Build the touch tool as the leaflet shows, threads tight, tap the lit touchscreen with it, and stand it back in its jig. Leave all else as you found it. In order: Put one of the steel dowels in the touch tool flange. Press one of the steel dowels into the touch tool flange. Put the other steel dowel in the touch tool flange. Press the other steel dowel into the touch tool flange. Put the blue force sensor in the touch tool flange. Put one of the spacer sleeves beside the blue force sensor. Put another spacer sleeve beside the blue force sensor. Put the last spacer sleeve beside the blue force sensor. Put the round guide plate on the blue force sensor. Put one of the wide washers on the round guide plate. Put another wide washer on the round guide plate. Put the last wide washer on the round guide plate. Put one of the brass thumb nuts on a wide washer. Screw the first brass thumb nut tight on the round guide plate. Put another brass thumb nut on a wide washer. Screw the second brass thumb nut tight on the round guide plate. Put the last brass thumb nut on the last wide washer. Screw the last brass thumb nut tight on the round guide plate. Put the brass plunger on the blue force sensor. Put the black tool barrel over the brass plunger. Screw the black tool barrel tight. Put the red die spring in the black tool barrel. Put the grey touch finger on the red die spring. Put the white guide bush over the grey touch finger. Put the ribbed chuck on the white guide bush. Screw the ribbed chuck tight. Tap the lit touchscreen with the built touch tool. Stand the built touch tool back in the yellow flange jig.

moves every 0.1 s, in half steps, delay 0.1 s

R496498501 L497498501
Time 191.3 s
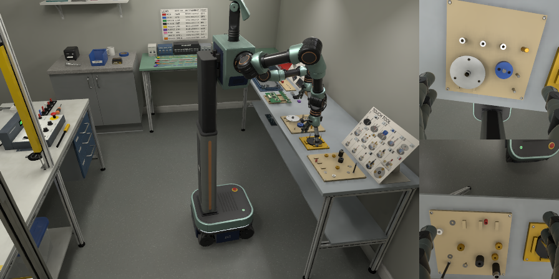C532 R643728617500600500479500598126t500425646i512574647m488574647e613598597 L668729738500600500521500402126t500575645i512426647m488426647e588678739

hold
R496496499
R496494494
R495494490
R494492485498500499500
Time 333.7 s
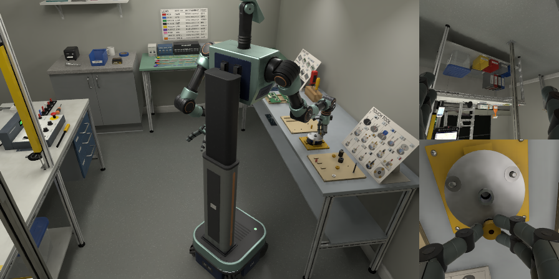C532 R683756673506600505519494598011t500485645i512513645m488514646e622687617 L474768663440564453561500421126t500575645i512426647m488426647e463686644

R496500501502620501500i500491497m500487494
R497502501500618500500
R497500501500618500500
R499500502500620500500
R499500502502622501500
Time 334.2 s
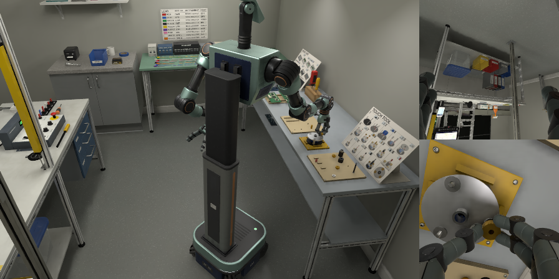C532 R682756674507600498595494531011t500485645i512513646m488514646e623685621 L474768663440564453561500421126t500575645i512426647m488426647e463686644

R499500502502622501500
R500500500501618498500
R502500501500618500500
R502500501500620500500
R503500499500620500500
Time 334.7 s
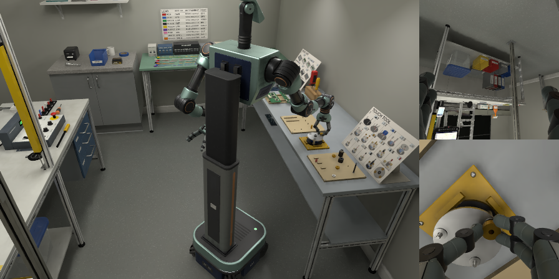C532 R683756675502600493573494432011t500485645i512513646m488514646e627681624 L474768663440564453561500421126t500575645i512426647m488426647e463686644

R503500499500624500500
R503500499502624501500t500511496i500493498m500489496
R501500496503626499500t500504499i500497500m500496499
R501500496501620498500t500499500i500501500m500501500
R501500496500580500500t500498500i500502500m500502500
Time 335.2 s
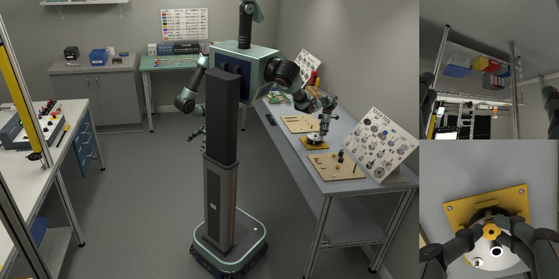C532 R683756675496600496474495404012t500485645i512514646m488515646e630679624 L474768663440564453561500421126t500575645i512426647m488426647e463686644

R501500498500536500500t500497500i500503500m500503500
R498500499t500497500i500504500m500503500
hold
R498498499500494500500
R498496499500456500500
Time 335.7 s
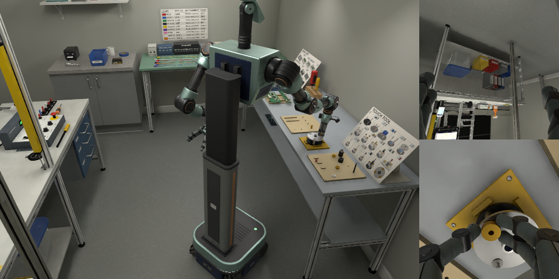C532 R683756675495600497450495414020t500481645i512518646m488519646e630679624 L475768663440564453561500421126t500575645i512426647m488426647e463686644

R498496499500408500500t500499500i500502500m500501500
R496498501501380498500
R496498499501376498500t500499500m500501500
R494498498502376501500t500499500
R497498497502380501500m500501500
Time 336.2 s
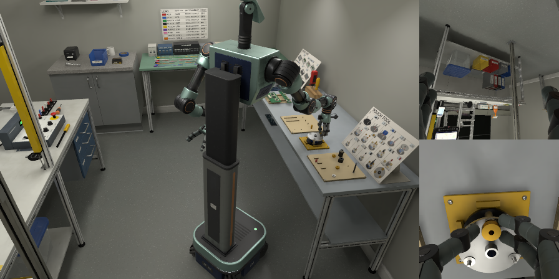C532 R683756675499600494533495406023t500479645i512520646m488520646e627680624 L474768663440564453561500421126t500575645i512426647m488426647e463686644

R497498497500380500500
R498498495500378500500
R497498497500382500500
R497500497502382501500
R497500497501380503500
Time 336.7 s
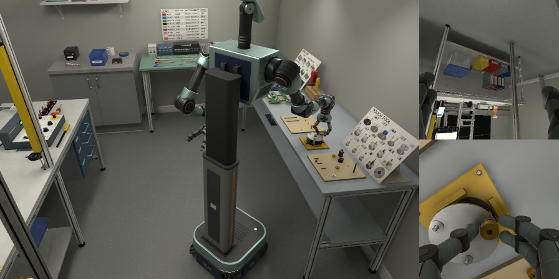C532 R683756674504600497600496494024t500479645i512520646m488520646e624684621 L474768663440564453561500421126t500575645i512426647m488426647e463686644

R499498496499380502500
R499498496499380502500
R499498496499378502500
R501496496500382500500
R501498496500378500500
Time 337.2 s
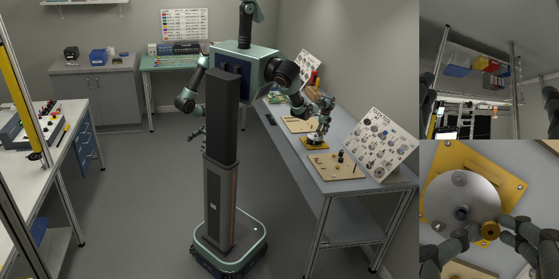C532 R683756674503600501562497578024t500479645i512520646m488520646e624685619 L474768663440564453561500421126t500575645i512426647m488426647e463686644

R501498498499382502500
R501498498497378501500
R501498498498382499500
R500498500498380499500
R502498501498378499500
